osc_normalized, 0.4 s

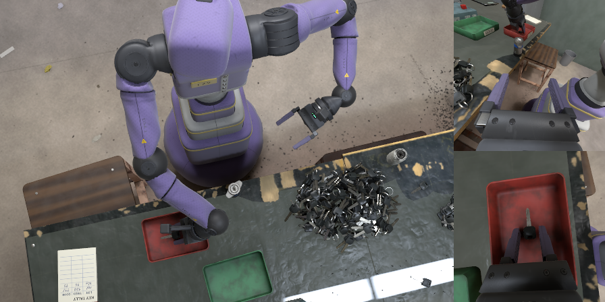R 420 -181 20, 0 -64 -77, -100 0 0, 31. L 228 176 101, 34 -91 -24, -93 -37 8, 68. Camera 496 -64 1363, -20 5 -98, 22 97 1

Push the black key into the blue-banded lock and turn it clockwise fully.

[-0.002, 0.002, 0.019, 0.000, 0.000, 0.000, 1.00, 0.000, 0.000, 0.000, 0.000, 0.000, 0.000, -1.00]
